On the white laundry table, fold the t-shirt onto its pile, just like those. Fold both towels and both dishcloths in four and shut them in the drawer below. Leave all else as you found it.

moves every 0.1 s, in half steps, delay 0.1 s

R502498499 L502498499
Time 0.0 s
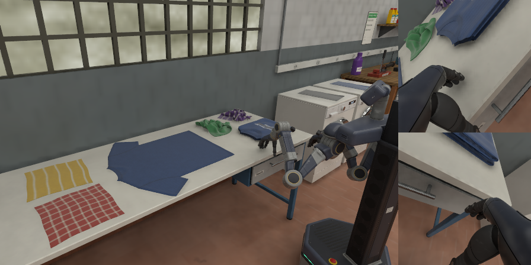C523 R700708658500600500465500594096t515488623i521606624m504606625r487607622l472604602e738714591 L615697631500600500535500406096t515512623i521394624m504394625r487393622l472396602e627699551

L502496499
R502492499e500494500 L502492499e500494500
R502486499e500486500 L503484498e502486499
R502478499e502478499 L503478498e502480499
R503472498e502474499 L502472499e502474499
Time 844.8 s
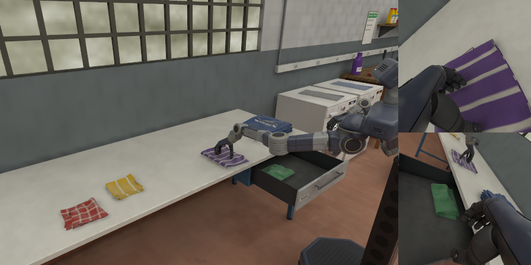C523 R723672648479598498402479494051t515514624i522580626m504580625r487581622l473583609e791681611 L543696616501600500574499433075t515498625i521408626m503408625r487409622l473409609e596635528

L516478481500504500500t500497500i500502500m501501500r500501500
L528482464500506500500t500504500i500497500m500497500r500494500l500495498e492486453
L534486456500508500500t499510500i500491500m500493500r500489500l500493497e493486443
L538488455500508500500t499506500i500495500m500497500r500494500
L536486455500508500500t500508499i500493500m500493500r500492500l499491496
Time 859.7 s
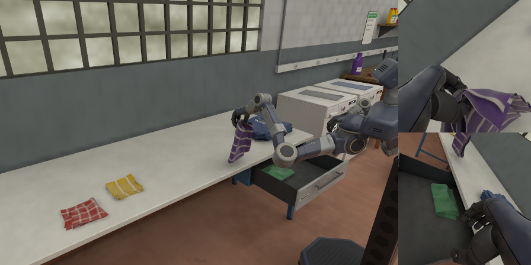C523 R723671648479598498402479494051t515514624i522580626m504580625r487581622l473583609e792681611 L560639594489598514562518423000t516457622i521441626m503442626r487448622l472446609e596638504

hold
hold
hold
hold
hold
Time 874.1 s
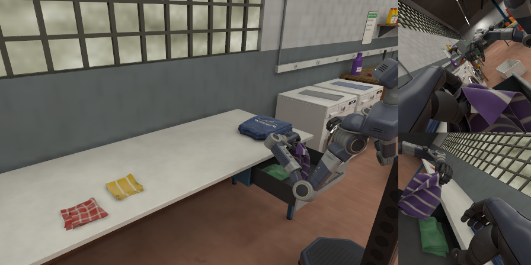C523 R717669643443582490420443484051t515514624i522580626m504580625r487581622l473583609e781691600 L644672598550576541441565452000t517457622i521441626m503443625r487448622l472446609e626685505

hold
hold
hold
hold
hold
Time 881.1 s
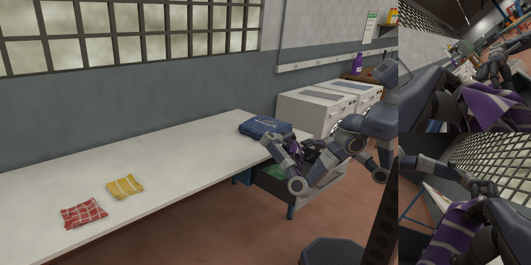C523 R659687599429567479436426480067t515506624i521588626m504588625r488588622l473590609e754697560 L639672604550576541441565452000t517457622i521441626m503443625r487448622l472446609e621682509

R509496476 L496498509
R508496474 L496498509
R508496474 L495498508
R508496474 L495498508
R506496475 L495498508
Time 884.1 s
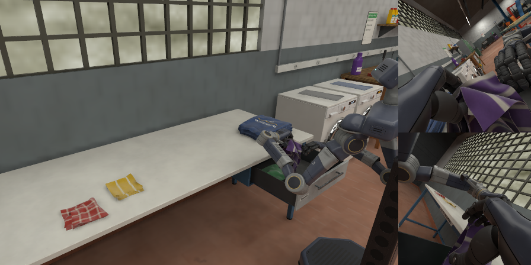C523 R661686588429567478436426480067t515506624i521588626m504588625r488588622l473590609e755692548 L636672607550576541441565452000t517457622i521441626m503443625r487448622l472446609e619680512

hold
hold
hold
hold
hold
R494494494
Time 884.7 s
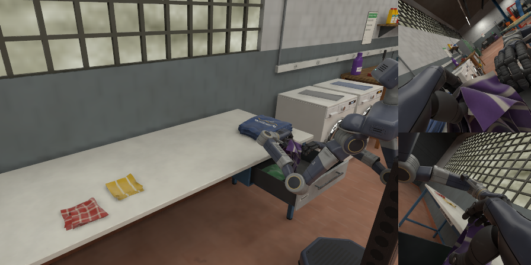C523 R661686588429567478436426480067t515506624i521588626m504588625r488588622l473590609e755692548 L636672607550576541441565452000t517457622i521441626m503443625r487448622l472446609e619680512

R485488490
R481488488
R483488487
R483488487
R483488487
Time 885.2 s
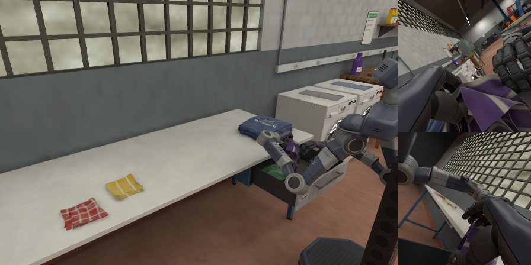C523 R657684586429567478436426480067t515506624i521588626m504588625r488588622l473590609e756693550 L636672607550576541441565452000t517457622i521441626m503443625r487448622l472446609e619680512

R483488487e496506512
R485488490e496506512
R491492496
hold
hold
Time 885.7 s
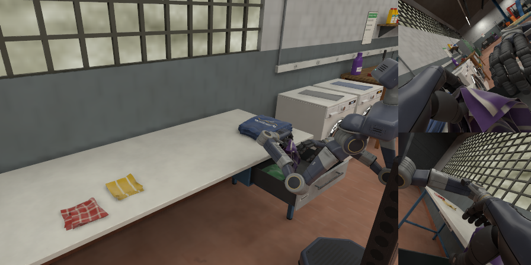C523 R652681583429567478436426480067t515506624i521588626m504588625r488588622l473590609e756695554 L636672607550576541441565452000t517457622i521441626m503443625r487448622l472446609e619680512

hold
hold
hold
hold
hold
hold
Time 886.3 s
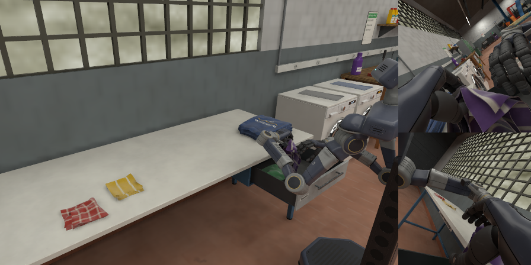C523 R652681583429567478436426480067t515506624i521588626m504588625r488588622l473590609e756695554 L636672607550576541441565452000t517457622i521441626m503443625r487448622l472446609e619680512

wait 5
R523496512
R543494525
R548492529
R549494531
R549494531
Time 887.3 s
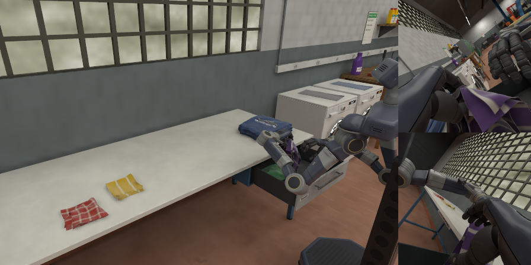C523 R659680588429567479436426480067t515506624i521588626m504588625r488588622l473590609e755694552 L636672607550576541441565452000t517457622i521441626m503443625r487448622l472446609e619680512

R549494531
R549494531
R550492533502500499500t500502500r500499500l500499500 L501498497
R554490542501502495500t500501500i500499500m500499500 L499502487499500503500
R556488553501502490500t500502500i500498500m500498500r500498500l500498500 L496508474496500505500
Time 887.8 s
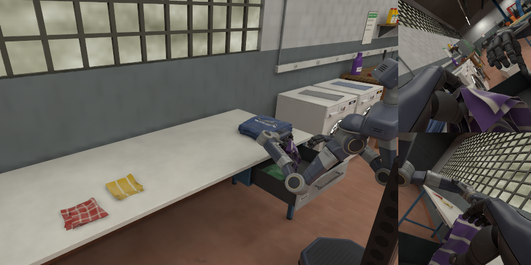C523 R672678596429567479436426480067t515506624i521588626m504588625r488588622l473590609e753694552 L636672607550576541441565452000t517457622i521441626m503443625r487448622l472446609e619680512

R556488557503504489500t500505500 L495510468496500505500
R557488559504504488500t500502500i500498500m500498500r500498500 L494510466496500505500e504500476
R557486559504504488500t500505500i500498500l499499500 L495510465496502505500e502498476
R557486559502504487500t500501500i500498500m500498500r500498500l499498500 L494510466496502505500
R557486559502504487500t500504500 L495508468496500505500
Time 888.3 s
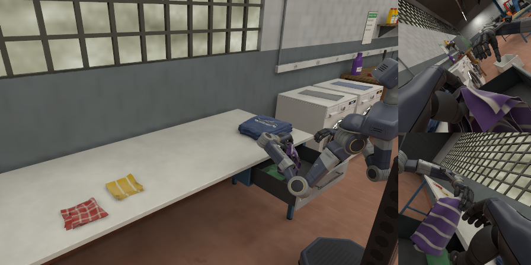C523 R688675612435574484428433481060t515510624i521585626m504585625r488586622l473588609e751699569 L634675599547580538438560450000t517457622i521441626m503443625r487448622l472446609e620681506

R557486559503502489500t500499500i500498500m500498500r500498500l500498500 L495508468494500506500
R556488557503502489500t500504500 L494510466494500506500
R556488557503504489500t500499500i500498500m500497500r500498500l500498500 L494510466497500507500
R556486557503504489500t500504500m500499500e531488570 L494510466497500507500
R556486557503504489500t500500501i500498500m500498500r500498500l500498500e542482568 L494510466496500505500
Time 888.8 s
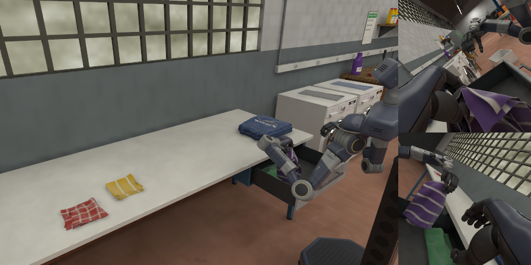C523 R704672629443581487421442482054t515513624i521583626m504583625r488583622l473584609e756699590 L631678590542584535435555447000t517457623i521441626m503443625r487448622l472446609e623682501

R557488559504504488500t500504500r500498500e548478564 L494508466496502505500
R552488555503504489500t500499500e552476555 L494508471496502505500
R531492532e536482532 L497506480
R511496510501502497500 L500500493498500501500
L501498497
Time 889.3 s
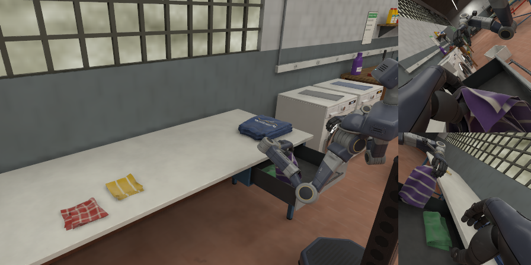C523 R717669643450586490415449484051t515514625i521581626m505581625r488581622l473583609e767694605 L629680582539586532433551446000t517457623i521441626m503443625r487448622l472446609e626683497

hold
R501500497
hold
R501500497
R501502497
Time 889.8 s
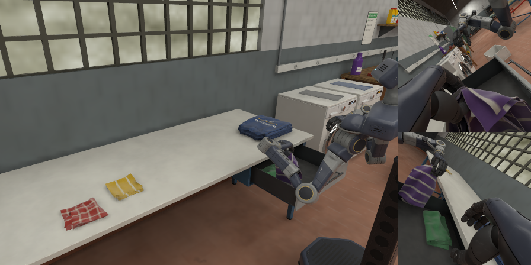C523 R717669643451587491415450484052t515514624i521581626m505581625r488581622l473583609e768694605 L629680582539587532433550446000t517457623i521441626m503443625r487448622l472446609e625683497

hold
hold
hold
hold
hold
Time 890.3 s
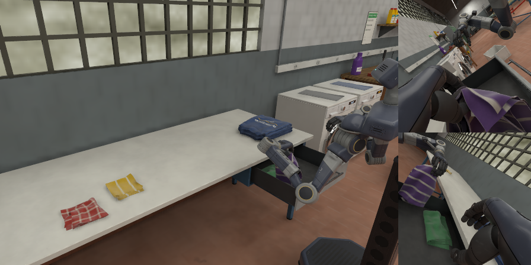C523 R717669643451587491415450484052t515514624i521581626m505581625r488581622l473583609e767694605 L629680582539587532433550446000t517457623i521441626m503443625r487448622l472446609e625683497

hold
hold
hold
hold
L504510500498500501500
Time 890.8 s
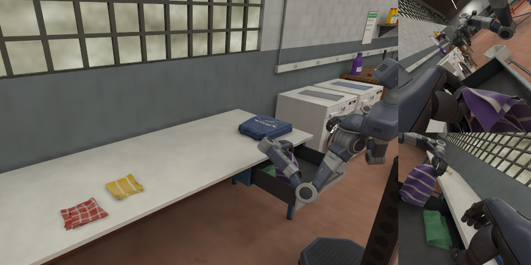C523 R717669643451587491415450484052t515514624i521581626m505581625r488581622l473583609e767694605 L629680582539587532433550446000t517457623i521441626m503443625r487448622l472446609e625683497

L505520501496500505500
L505524501497500507500
L507524500497500507500
L507524500496500505500
L507524500496500505500
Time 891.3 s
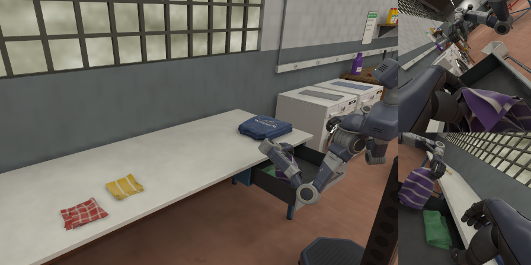C523 R717669643451587491415450484052t515514624i521581626m505581625r488581622l473583609e767694605 L630686583536589529431546445000t517457623i521441626m503443625r487448622l472446609e627684497

L505524501496500505500
L505522501496500505500e502500496
L514520508496500505500e502500499
L520516514497498507500
L524514516496500505500
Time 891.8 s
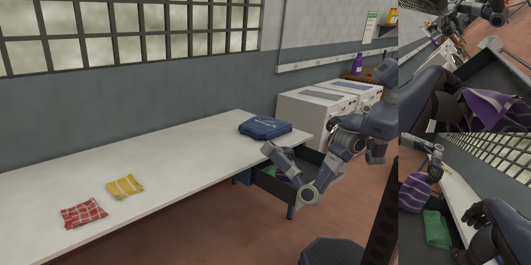C523 R717669643451587491415450484052t515514624i521581626m505581625r488581622l473583609e767694605 L632692584532591526429541443000t517457623i521441626m503443625r487448622l472446609e629685497

L524514516496500505500
L525514518498500504500
L525514518498500504500
L522516517498500504500
L522516517498500504500
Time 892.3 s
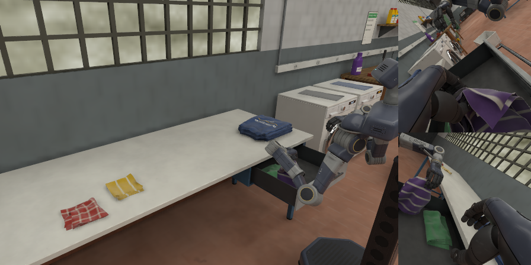C523 R717669643451587491415450484052t515514624i521581626m505581625r488581622l473583609e767694605 L639697589528593522427535441000t517457623i521441626m503443625r487448622l472446609e630686499

L524514516496500505500
L524514516497500507500
L523516514497500507500
L524518516496500505500e494498509
L522518517494498506500
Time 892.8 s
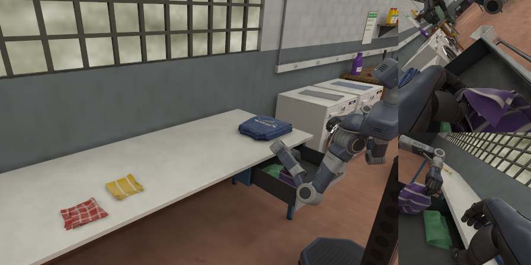C523 R717669643451587491415450484052t515514624i521581626m505581625r488581622l473583609e767694605 L644702593523595519425530440000t517457623i521441626m503443625r487448622l472446609e631688502

L519520516495498508500
L521518515495500508500
L523518514495500508500
L523518514495500508500
L524518516495500508500
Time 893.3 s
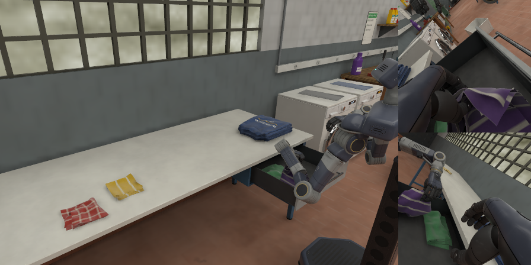C523 R717669643451587491415450484052t515514624i521581626m505581625r488581622l473583609e767694605 L650707598516598514424521439000t517457623i521441626m503443625r487448622l472446609e629687506

L522520517495500508500
L520518514494500506500
L511510507
L504502502
hold
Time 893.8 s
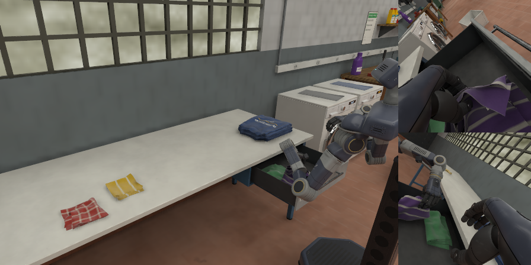C523 R717669643451587491415450484052t515514624i521581626m505581625r488581622l473583609e767694605 L655712602511599509423514438000t517457623i521441626m503443625r487448622l472446609e628687511

hold
hold
hold
hold
hold
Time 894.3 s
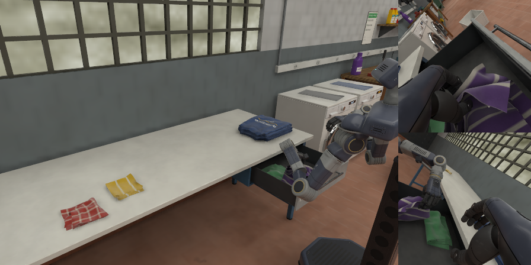C523 R717669643451587491415450484052t515514624i521581626m505581625r488581622l473583609e767694605 L655712602511599509423514438000t517457623i521441626m503443625r487448622l472446609e628687511

hold
hold
hold
hold
hold
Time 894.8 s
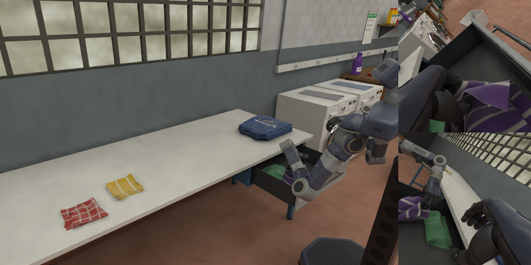C523 R717669643451587491415450484052t515514624i521581626m505581625r488581622l473583609e767694605 L655712602511599509423514438000t517457623i521441626m503443625r487448622l472446609e628687511

hold
hold
hold
hold
hold
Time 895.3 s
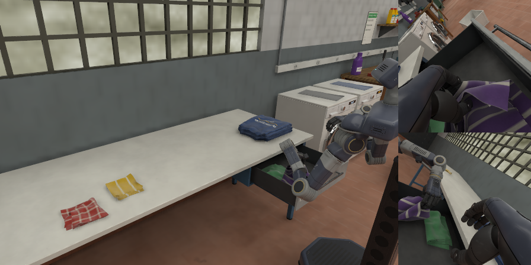C523 R717669643451587491415450484052t515514624i521581626m505581625r488581622l473583609e767694605 L655712602511599509423514438000t517457623i521441626m503443625r487448622l472446609e628687511

hold
hold
hold
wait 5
L510510505498500504500
L519520512495500508500
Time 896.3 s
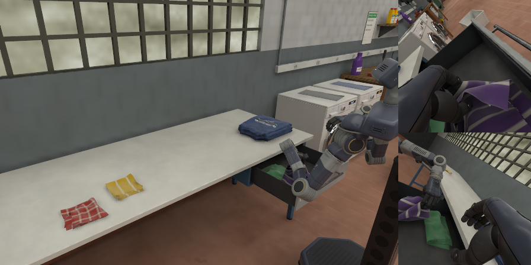C523 R717669643451587491415450484052t515514624i521581626m505581625r488581622l473583609e767694605 L655712602511599509423514438000t517457623i521441626m503443625r487448622l472446609e628687511

L521522515494500509500
L521522515494500509500
L520524514495500508500
L520524514495500508500
L521522515495500508500
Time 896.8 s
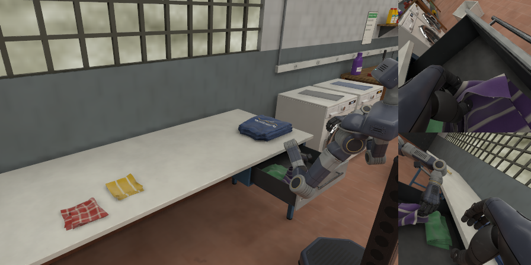C523 R717669643451587491415450484052t515514624i521581626m505581625r488581622l473583609e767694605 L660719606504600503422505437000t517457623i521441626m503443625r487448622l472446609e627686517

L521522515494500509500
L520522514494500509500
L520524514495500508500
L520522514492500510500
L516522511488498514500
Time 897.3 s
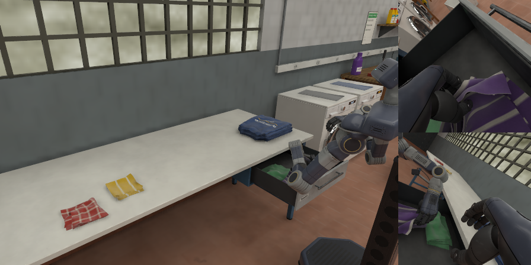C523 R717669643451587491415450484052t515514624i521581626m505581625r488581622l473583609e767694605 L665726611496600497422495438000t517457623i521441626m503443625r487448622l472446609e627685525

L516522511487498517500e490480548
L516522511487500517500
L514520512489500516500
L516520511489500516500
L516522511487500517500
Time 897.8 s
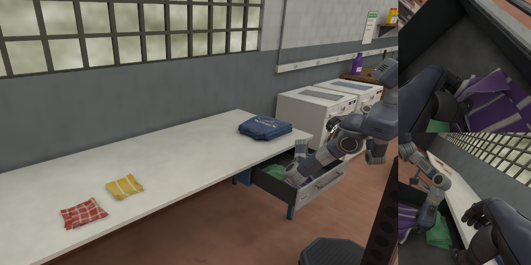C523 R718669643451587491415450484052t515514624i521581626m505581625r488581622l473583609e767694605 L669732614481597485425476439000t517457623i521441626m503443625r487448622l472446609e625681538

L515520510488500514500
L509512504494500509500
L503502501
hold
hold
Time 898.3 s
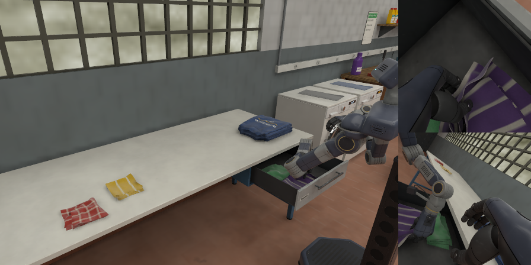C523 R718669643451587491415450484052t515514624i521581626m505581625r488581622l473583609e767694605 L672736616471593477428463441000t517457623i521441626m503443625r487448622l472446609e628678548

hold
hold
hold
hold
hold
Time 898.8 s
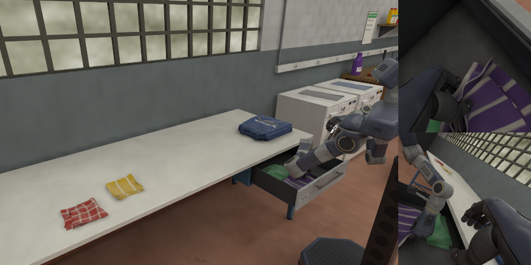C523 R718669643451587491415450484052t515514624i521581626m505581625r488581622l473583609e767694605 L672736616471593477428463441000t517457623i521441626m503443625r487448622l472446609e628678548

hold
L505504501494500509500
L510506505487500517500
L511506507484500519500
L510506508485500518500
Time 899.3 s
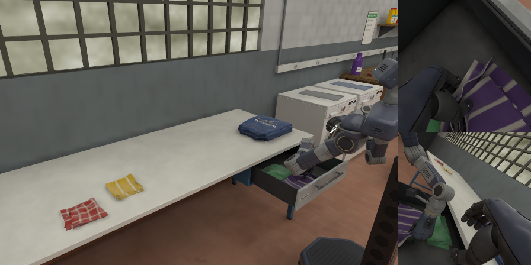C523 R717669643451587491415450484052t515514624i521581626m505581625r488581622l473583609e767694605 L673737616465590472431456443000t517457623i521441626m503443625r487448622l472446609e630676553

L508502505493500511500t499491496i500510497m501504498r500499500l500499500
L503498501498500504500t498502500i500503499m501499499r500494500l500494500
L500498500t498509502i500499500m500497500r500493499l499491500
L502500499t498510502i500498500m500496500r500493500l500494500
Lt498509501i500497500l500496500
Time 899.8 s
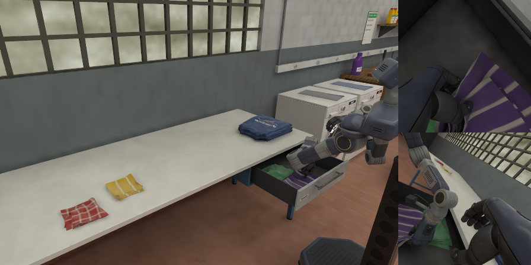C523 R718669643451587491415450484052t515514624i521581626m505581625r488581622l473583609e767694605 L674737618458584466435446447004t516461623i521442625m504442625r487443622l472441609e634673560

Lt499503500m500499500
Lr500499500
Lt500502500i500497500m500497500r500496500l500496500
Li500497500
L502498499
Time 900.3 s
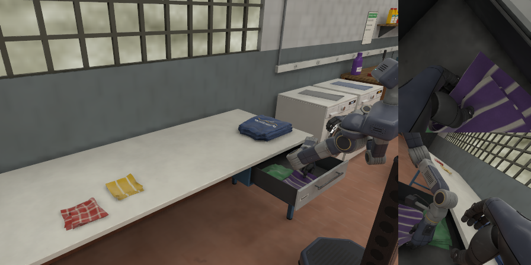C523 R718669643451587491415450484052t515514624i521581626m505581625r488581622l473583609e767694605 L674737618458584466435446447016t515469624i521438625m504437625r487437622l472435610e634673560

hold
Lt501504500i500496500m500497500r500497500l500497500
Lm500497500
L500500500t500503500
hold
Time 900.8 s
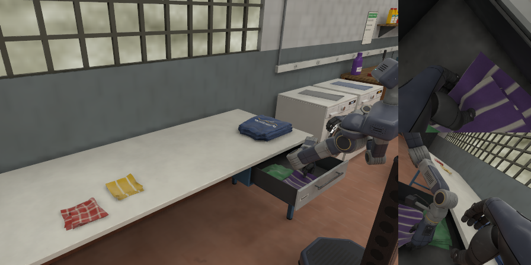C523 R718669643451587491415450484052t515514624i521581626m505581625r488581622l473583609e767694605 L675737618458584466435446447025t515473624i521433625m504433625r487433622l472431609e634673560

L502498499
L507498503502500499500
L511500507504500495500
L512500509504500495500
L514500508504500495500
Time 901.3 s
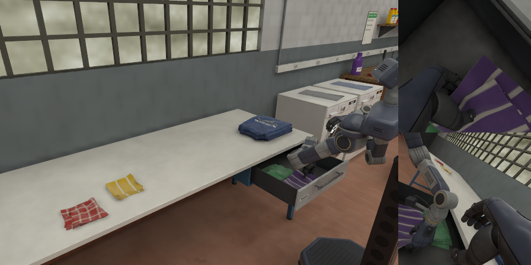C523 R718669643451587491415450484052t515514624i521581626m505581625r488581622l473583609e767694605 L676738619459585467434448446026t515474624i521432625m504433625r487433622l472431609e635673561

L515500510504500495500
L512500509504500495500
L512500509504500495500
L515500510504500495500
L516500511504500495500
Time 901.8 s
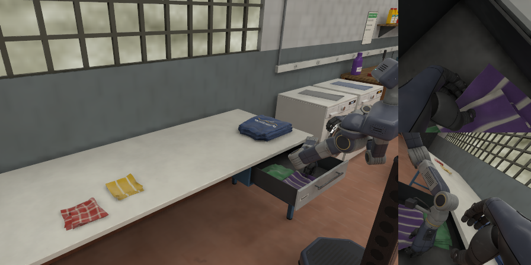C523 R718669643451587491415450484052t515514624i521581626m505581625r488581622l473583609e767694605 L680738623463588470432453444026t515474624i521432625m504433625r487433622l472431609e637674562

L514498512504500495500
L514498512504500495500
L516498511506500494500
L518498510506500494500
L516498511504500495500
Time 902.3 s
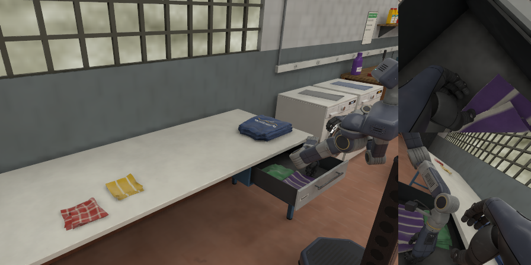C523 R718669643451587491415450484052t515514624i521581626m505581625r488581622l473583609e767694605 L685738627468591474429458443026t515474624i521432625m504433625r487433622l472431609e639674563

L516498511504500495500e503494510
L515494510506500494500t500503500i500497500m500496500r500496500l501496500
L503478505508496493500
L491458501509490492500t500504500i500497500l500496500
L485450498510488489500t500505500i500496500m500496500r500496500l500496500
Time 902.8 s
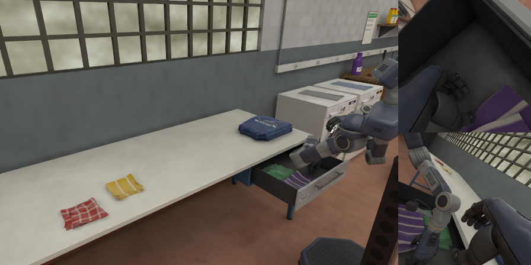C523 R718669643451587491415450484052t515514624i521581626m505581625r488581622l473583609e767694605 L688735630473594478429465439031t515476624i521430625m504430625r487429622l473427610e639673564

L484450496510490489500
L486452497508490490500t500506500i500494500m500494500r500494500l500495500
L487450498508488490500t500503500i500497500m500497500r500497500
L486450499509488492500t500506500i500494500m500494500r500494499l500494500
L484452496509490492500t500503500i500497500m500497500r500497500l500497500e479498480
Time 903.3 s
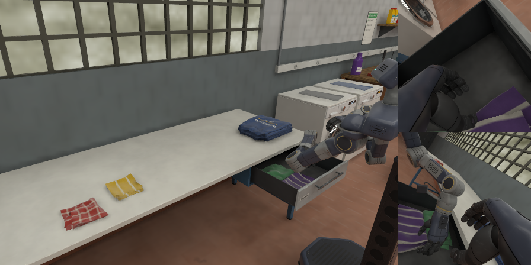C523 R718669643451587491415450484052t515514624i521581626m505581625r488581622l473583609e767694605 L685721630485598485433478429044t515483624i521424625m504424625r487423622l472421610e632675557

L471452487509490492500t500506500i500494500m500494500r500494500l500495500
L458454477506492494500t500503500i500497500m500497500r500497500l500497500
L452456471504492495500t500506500i500495500m500495500r500495500l500495500
L451454474506492494500t501503500i500497500m500497500
L451454474506494494500t501506500i500495500m500495500r500495500l500496499
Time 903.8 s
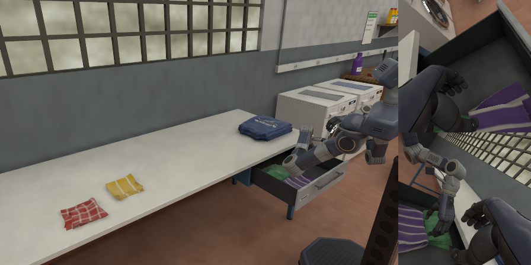C523 R718669643451587491415450484052t515514624i521581626m505581625r488581622l473583609e767694605 L675708625492599491439488422058t514490624i521417625m504416625r487416622l472413610e626676548

L456458473505494497500i500496500m500496500l500497499
L473474483502496499500t500503500
L491492494
hold
hold
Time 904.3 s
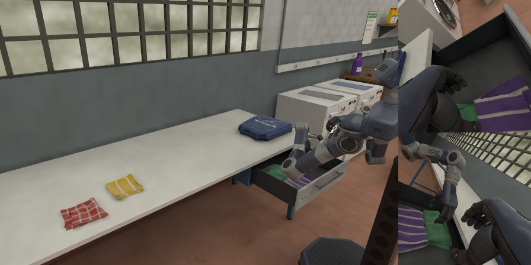C523 R718669643451587491415450484052t515514624i521581626m505581625r488581622l473583609e767694605 L667701622495600493441492419067t515494624i521412625m504412625r487412622l472409609e622677541

Li500499500
Lt516491501i500490499m500496501r500499500
Lt542470495i502475493m500482501r500489499l499497499
Lt554445479i504461483m500462496r498470495l496490496
Lt537429461i505457474m501447481r497460488l491478487
